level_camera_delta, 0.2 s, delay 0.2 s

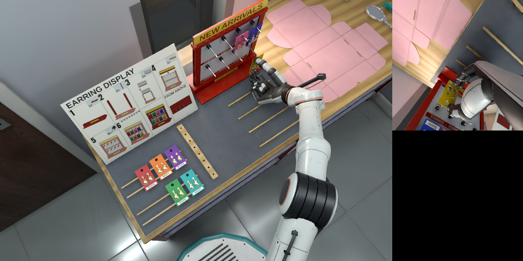R 241 980 641, -56 3 83, 2 100 -2, 64, tips 21 24 176, 33 109 178, 9 112 178, -14 61 80, -31 59 73. Base. Camera 1096, 0 93 36, 100 0 0

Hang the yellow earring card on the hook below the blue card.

R498500508502500502485t501514498i499497499m500492498r500500500l501500500 B500500500
